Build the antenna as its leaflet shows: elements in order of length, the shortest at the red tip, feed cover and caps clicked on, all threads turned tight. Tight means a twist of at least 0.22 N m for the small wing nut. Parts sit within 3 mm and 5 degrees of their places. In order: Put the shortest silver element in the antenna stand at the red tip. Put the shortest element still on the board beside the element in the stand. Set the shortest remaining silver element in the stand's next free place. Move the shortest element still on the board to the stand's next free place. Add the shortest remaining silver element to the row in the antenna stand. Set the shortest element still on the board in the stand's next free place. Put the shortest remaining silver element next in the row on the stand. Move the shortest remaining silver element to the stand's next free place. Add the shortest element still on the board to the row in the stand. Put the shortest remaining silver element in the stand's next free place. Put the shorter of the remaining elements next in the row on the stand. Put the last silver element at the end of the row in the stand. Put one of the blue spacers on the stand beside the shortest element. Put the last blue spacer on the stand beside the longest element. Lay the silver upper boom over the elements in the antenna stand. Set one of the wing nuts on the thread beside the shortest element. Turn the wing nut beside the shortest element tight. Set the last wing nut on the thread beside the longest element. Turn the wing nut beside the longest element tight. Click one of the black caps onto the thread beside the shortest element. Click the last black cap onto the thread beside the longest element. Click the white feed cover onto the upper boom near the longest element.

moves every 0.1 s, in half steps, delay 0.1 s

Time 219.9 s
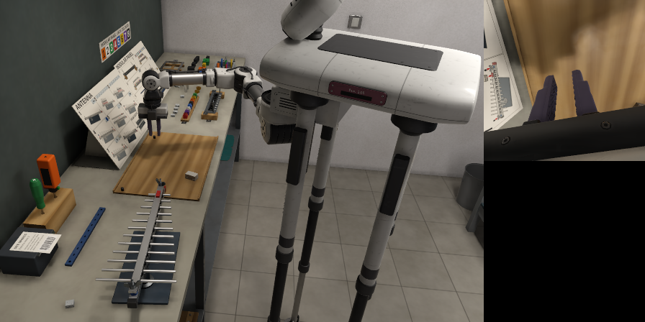C532 R418704624501600499600499504021e507646633

R473526605502514500500e472514490
R472524600502514500500e464514486
R475534589502512500500e463520484
R480546573e461524483
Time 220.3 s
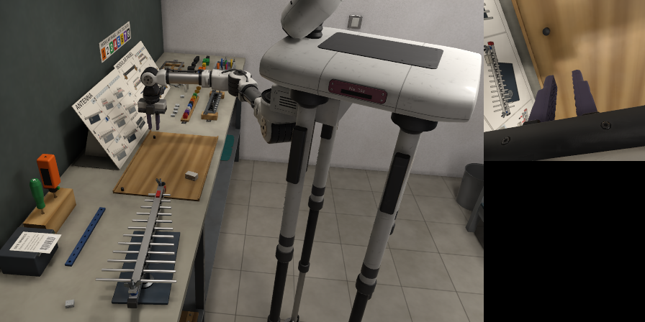C532 R413709646500600500600500493021e502649631

R486548544500502500500
R492540519
R495522503
R498508500502500502500
